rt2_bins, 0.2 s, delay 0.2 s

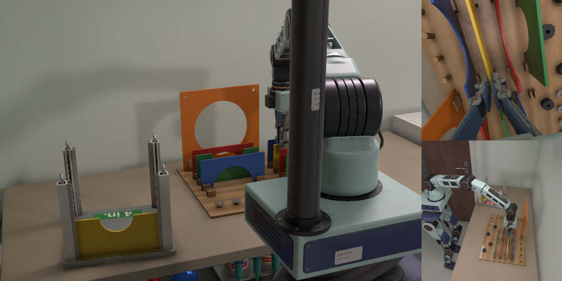R 679 -195 97, 0 -1 -100, -100 1 0, 5. Base. Camera -798 524 696, 90 -30 -33, -32 -95 -2

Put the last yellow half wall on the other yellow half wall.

0 128 128 133 128 128 128 255 128 128 128
